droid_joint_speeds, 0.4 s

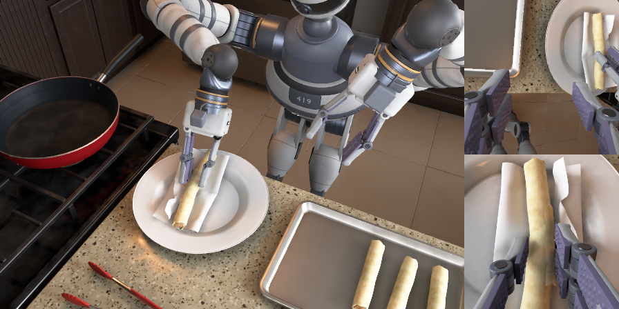R joints 149 24 70 95 91 69 60, 546 -78 958, 56 3 -82, 16 -98 7, 25. L joints 155 35 83 66 -54 -94 47, 493 167 1113, 26 -39 -88, 10 -90 42, 60. Torso joints 376. Camera 1048 256 1606, -64 -32 -70, -45 89 0

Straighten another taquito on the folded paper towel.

[-0.02, -0.06, -0.02, -0.09, -0.01, 0.01, -0.07, 0.71, 0.00, 0.00, 0.00, 0.00, 0.00, 0.00, 0.00, 0.50, 0.000]
